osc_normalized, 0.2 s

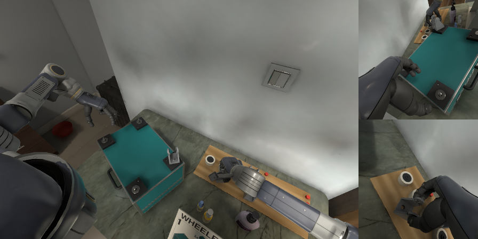R 459 -50 96, 0 0 -100, 94 34 0, 35, tips 15 18 125, 23 69 125, 6 68 126, -9 40 58, -21 40 52. L 406 496 274, -23 -13 -97, -51 86 0, 72, tips 15 -3 125, 24 -90 125, 7 -90 125, -10 -40 66, -22 -39 59. Base. Camera 108 30 780, 63 24 -74, 36 -93 0

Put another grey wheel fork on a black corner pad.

[-0.109, 0.158, 0.217, 0.001, -0.001, 0.221, 0.58, 0.000, 0.000, 0.000, 0.000, 0.000, 0.000, 0.000, 0.000, 0.000, 0.000, 0.000, 0.000, 0.000, 0.000, 0.000, 0.000, 0.000, 0.000, 0.000, 0.000, 0.000, -0.50, 0.000, 0.000, 0.000, 0.000, 0.000, 0.000, 0.000, 0.000, 0.000, 0.000, 0.000, 0.000, 0.000, 0.000, 0.000, 0.000, 0.000, 0.000]
